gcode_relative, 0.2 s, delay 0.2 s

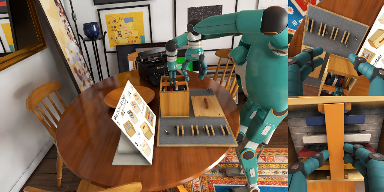R 538 0 188, 0 1 -100, 0 100 1, 24, tips 0 -20 144, 12 21 146, -12 21 146. L 440 293 337, 0 0 -100, 97 25 1, 49, tips 0 34 146, 12 -33 146, -12 -33 146. Base. Camera 567 1273 736, 12 -89 -44, -99 -8 -9

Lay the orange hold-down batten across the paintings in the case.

T1 G91 G1 X0.1 Y0.9 Z-0.5 A0.0 B0.0 C0.0 S8.9
T2 G91 G1 X0.0 Y0.0 Z0.0 A0.0 B0.0 C0.0 S49.9
